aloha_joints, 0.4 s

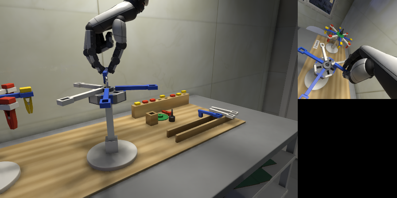R joints -18 29 76 22 72 -99, 643 344 263, 1 7 -100, 16 98 7, 6, tips 21 53 176, 33 82 177, 9 80 178, -14 61 79, -31 59 72. Torso joints 461. Base. Camera 64 407 329, 91 -31 -29, -33 -94 -2
[-0.318, 0.498, 1.333, 0.379, 1.252, -1.723, 0.05, 0.021, 0.053, 0.176, 0.033, 0.082, 0.177, 0.009, 0.080, 0.178, -0.014, 0.061, 0.079, -0.031, 0.059, 0.072, 0.461, 0.000, 0.000, 0.000]

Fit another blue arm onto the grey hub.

[-0.317, 0.504, 1.334, 0.380, 1.263, -1.745, 0.00, 0.022, 0.066, 0.172, 0.032, 0.076, 0.176, 0.009, 0.073, 0.175, -0.014, 0.061, 0.079, -0.030, 0.059, 0.072, 0.461, 0.000, 0.000, 0.000]
